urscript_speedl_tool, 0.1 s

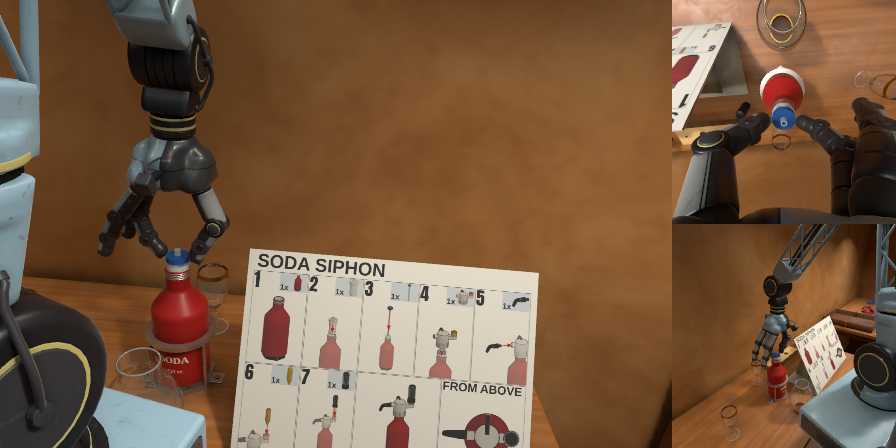R -211 384 697, -3 100 2, -99 -4 17, 34, tips 0 -31 175, 30 97 176, 0 26 178, -30 95 176. Camera 632, 3 43 90, 100 -7 0

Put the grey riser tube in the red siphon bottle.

speedl(in_tool([-0.077, -0.092, -0.103, 0.04, 0.01, 0.09]), a=5)
rq_move(181)
set_thumb([0.000, -0.038, 0.000])
set_index([0.000, 0.071, -0.040])
set_middle([0.000, 0.041, 0.000])
set_ring([0.000, 0.081, -0.045])
